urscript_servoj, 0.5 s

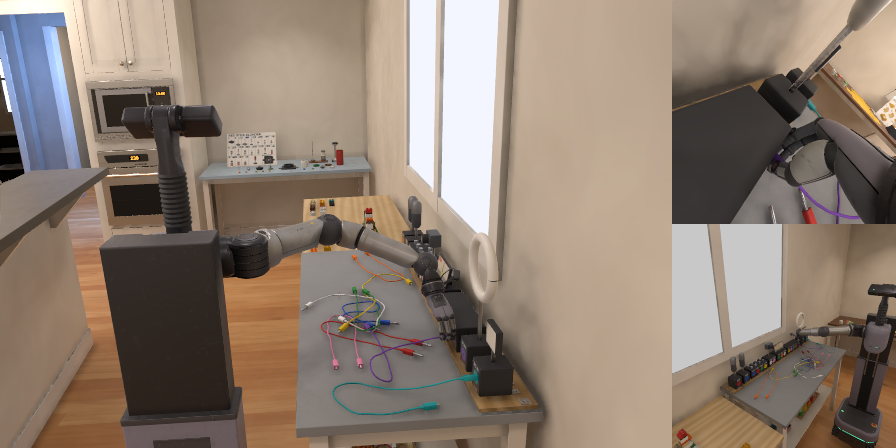R joints 92 41 -71 73 -135 52 -95, 89 -679 856, 1 -16 -99, -100 -7 0, 8, tips 11 29 104, 19 50 105, 4 50 105, -10 45 102. Torso joints 749. Base. Camera -1206 -336 1582, 96 -3 -29, -5 -100 -4
servoj([1.5975, 0.7195, -1.2396, 1.2676, -2.3566, 0.9090, -1.6495])
rq_move(229)
set_thumb([0.011, 0.029, 0.104])
set_index([0.019, 0.050, 0.105])
set_middle([0.004, 0.050, 0.105])
set_ring([-0.010, 0.045, 0.102])
set_torso([0.749])
set_base([0.000, 0.000, 0.0000])

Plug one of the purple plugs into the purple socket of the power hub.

servoj([1.6124, 0.6963, -1.2418, 1.3155, -2.3480, 0.8811, -1.6695])
rq_move(255)
set_thumb([0.016, 0.057, 0.091])
set_index([0.017, 0.032, 0.098])
set_middle([0.004, 0.041, 0.101])
set_ring([-0.010, 0.042, 0.100])
set_base([0.000, 0.000, 0.0002])
